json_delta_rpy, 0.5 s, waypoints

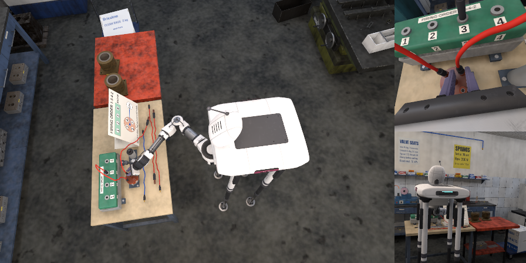R 850 -26 128, 67 8 -74, 11 -99 -2, 23. Base. Camera 352 579 2018, -2 -42 -91, -99 12 -3

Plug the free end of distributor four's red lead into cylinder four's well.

{"arm": {"position": {"x": -54.7, "y": -58.0, "z": 41.4}, "rotation": {"roll": -1.4, "pitch": 12.1, "yaw": 9.5}, "grip": 0.27}, "base": {"forward": 0.5, "left": 0.2, "turn_left": 0.0}}
